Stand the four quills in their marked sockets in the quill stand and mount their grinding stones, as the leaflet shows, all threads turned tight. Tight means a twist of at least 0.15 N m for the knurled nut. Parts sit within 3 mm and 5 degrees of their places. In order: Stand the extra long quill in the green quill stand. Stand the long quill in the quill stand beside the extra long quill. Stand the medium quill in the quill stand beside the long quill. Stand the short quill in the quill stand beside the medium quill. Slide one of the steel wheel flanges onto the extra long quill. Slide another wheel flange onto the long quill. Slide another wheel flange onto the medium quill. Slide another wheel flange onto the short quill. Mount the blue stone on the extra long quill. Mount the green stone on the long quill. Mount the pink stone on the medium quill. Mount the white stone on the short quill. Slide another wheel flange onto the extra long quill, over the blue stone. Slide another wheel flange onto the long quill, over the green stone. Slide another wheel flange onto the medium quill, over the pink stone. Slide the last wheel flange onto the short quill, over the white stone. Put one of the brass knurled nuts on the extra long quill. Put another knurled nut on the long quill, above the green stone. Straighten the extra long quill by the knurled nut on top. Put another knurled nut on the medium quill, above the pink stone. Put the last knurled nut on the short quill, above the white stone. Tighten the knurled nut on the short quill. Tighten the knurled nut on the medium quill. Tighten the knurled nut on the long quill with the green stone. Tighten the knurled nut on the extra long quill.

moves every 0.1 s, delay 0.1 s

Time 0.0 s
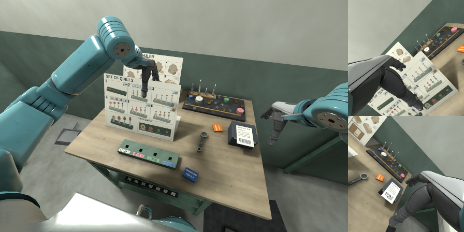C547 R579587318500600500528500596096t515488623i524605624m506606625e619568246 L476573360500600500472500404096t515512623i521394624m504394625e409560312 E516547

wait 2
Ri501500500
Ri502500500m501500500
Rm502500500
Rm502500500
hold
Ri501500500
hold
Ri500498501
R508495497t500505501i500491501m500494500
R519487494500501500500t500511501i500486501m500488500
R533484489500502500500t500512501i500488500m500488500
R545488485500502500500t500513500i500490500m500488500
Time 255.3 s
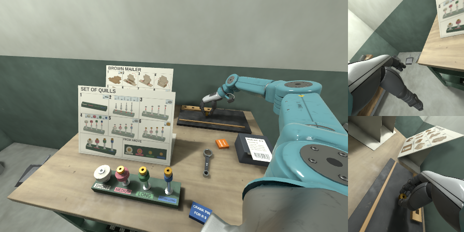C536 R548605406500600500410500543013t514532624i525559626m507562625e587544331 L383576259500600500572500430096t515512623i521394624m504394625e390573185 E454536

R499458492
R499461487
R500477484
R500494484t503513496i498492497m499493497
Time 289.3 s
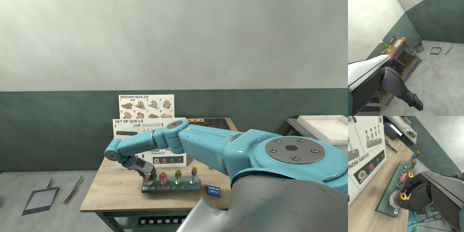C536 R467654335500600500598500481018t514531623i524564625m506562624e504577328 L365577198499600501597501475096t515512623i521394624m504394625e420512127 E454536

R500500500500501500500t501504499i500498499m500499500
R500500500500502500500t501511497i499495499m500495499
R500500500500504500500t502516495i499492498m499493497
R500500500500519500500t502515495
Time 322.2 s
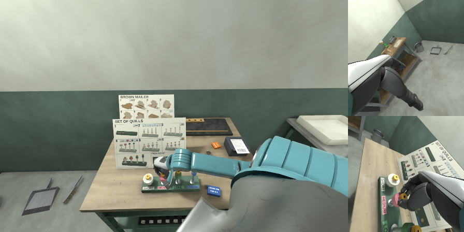C536 R485649335501600500413501549020t516530624i524564625m506565625e578594312 L365576198499600501597501475096t515512623i521394624m504394625e420512127 E454536

R500499502499450501500
R501499504499455501500
R501499503499457501500t500499500
R500499503500457501500m500501500
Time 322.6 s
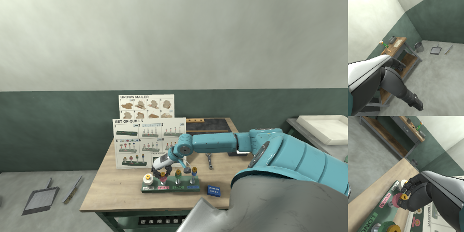C536 R486649335501600500402501482021t516529624i524565625m506565625e576580327 L365576198499600501597501475096t515512623i521394624m504394625e420512127 E454536

R499499502500455501500
R498499500499451500500
R499499500499447500500
R499499500500444500500
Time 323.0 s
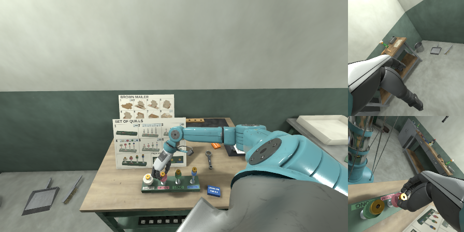C536 R486649335500600500437500422022t516528624i524565625m506566625e562583332 L365576198499600501597501475096t515512623i521394624m504394625e420512127 E454536

R499499500500444500500t499500500
R499500500500444499500e449497510
R500500501501444499500
R500499501501444499500
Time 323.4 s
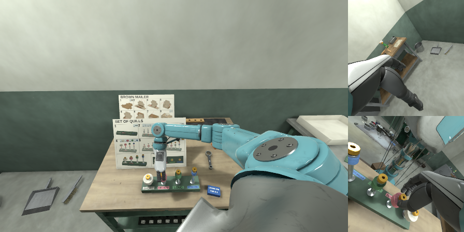C536 R486649335499600499514499401023t515528624i524565625m506566625e542583335 L365577198499600500597501475096t515512623i521394624m504394625e420512127 E454536

R500500500501444499500e462492503
R499500501501444500500e467484506
R499500501501444500500e471476509
R499499500501444500500e475473510
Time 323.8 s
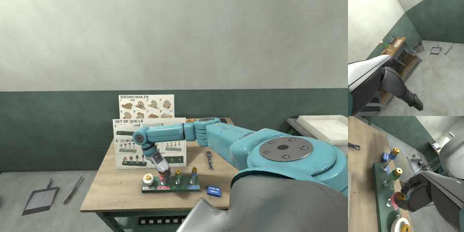C536 R485649335499600499582500443023t515528624i524565625m506566625e528577338 L365577198499600501597501475096t515512623i521394624m504394625e420512127 E454536

R500499501501447500500e480474508
R501500501500465499500
R501500500500486499500
hold
